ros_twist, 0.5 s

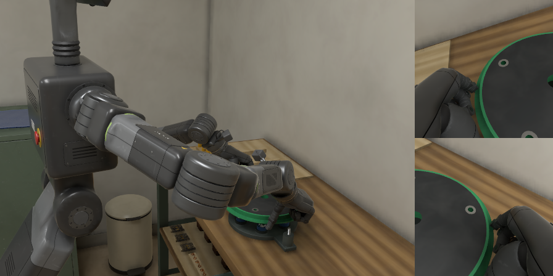R 459 -339 68, 1 32 -95, 100 -6 -1, 70, tips 8 -11 123, 10 104 124, 6 44 73, -10 40 65, -22 39 58. L 463 -122 67, 1 -33 -94, -100 -4 0, 69, tips 7 11 122, 10 -102 124, 6 -44 72, -10 -40 64, -21 -39 58. Base. Camera -225 -1115 668, 46 82 -35, 88 -48 3

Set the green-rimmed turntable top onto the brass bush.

right_twist: {linear: {x: -0.003, y: 0.003, z: -0.047}, angular: {x: 0.00, y: 0.00, z: 0.00}}
right_gripper: {position: 0.066}
right_thumb: {thumb_x: 0.000, thumb_y: 0.000, thumb_z: 0.000}
right_index: {index_x: 0.000, index_y: 0.000, index_z: 0.000}
right_middle: {middle_x: 0.000, middle_y: 0.000, middle_z: 0.000}
right_ring: {ring_x: 0.000, ring_y: 0.000, ring_z: 0.000}
right_little: {little_x: 0.000, little_y: 0.000, little_z: 0.000}
left_twist: {linear: {x: 0.000, y: 0.003, z: -0.047}, angular: {x: 0.00, y: 0.00, z: 0.00}}
left_gripper: {position: 0.054}
left_thumb: {thumb_x: 0.000, thumb_y: 0.000, thumb_z: 0.000}
left_index: {index_x: 0.000, index_y: 0.000, index_z: 0.000}
left_middle: {middle_x: 0.000, middle_y: 0.000, middle_z: 0.000}
left_ring: {ring_x: 0.000, ring_y: 0.000, ring_z: 0.000}
left_little: {little_x: 0.000, little_y: 0.000, little_z: 0.000}
cmd_vel: {linear: {x: 0.000, y: 0.000}, angular: {z: 0.000}}
